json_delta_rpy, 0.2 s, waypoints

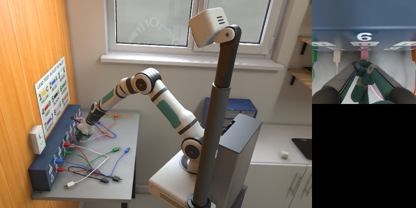R 761 125 34, 43 33 -84, -19 -88 -44, 12, tips 0 24 108, -22 9 81, 4 8 138, 4 -9 128, -7 0 137. Base. Camera -285 824 944, 51 -72 -48, -80 -60 5

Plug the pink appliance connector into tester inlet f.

{"arm": {"position": {"x": -0.3, "y": -0.9, "z": 1.8}, "rotation": {"roll": 0.0, "pitch": -0.1, "yaw": 0.0}, "grip": 0.12, "thumb": {"thumb_x": 0.0, "thumb_y": 4.0, "thumb_z": -8.4}, "index": {"index_x": 2.9, "index_y": -2.2, "index_z": 12.3}, "middle": {"middle_x": -11.1, "middle_y": -16.3, "middle_z": -14.8}, "ring": {"ring_x": 3.9, "ring_y": -3.0, "ring_z": -5.1}, "little": {"little_x": 18.5, "little_y": 5.7, "little_z": -15.0}}, "base": {"forward": -0.2, "left": -0.1, "turn_left": 0.0}}
